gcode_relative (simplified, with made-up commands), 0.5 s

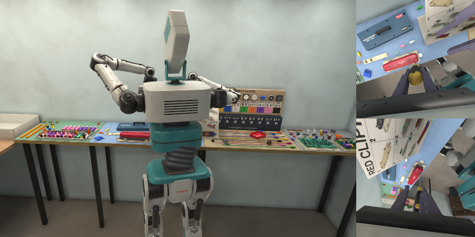R 390 -18 254, 0 68 -73, -100 0 0, 44. L 358 104 229, 0 0 -100, -44 -90 0, 35. Base. Camera -1049 264 712, 91 -23 -35, -24 -97 2

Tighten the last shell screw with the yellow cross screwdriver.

T2 G91 G1 X-0.5 Y-4.7 Z0.0 A0.1 B0.0 C44.7 S1.4
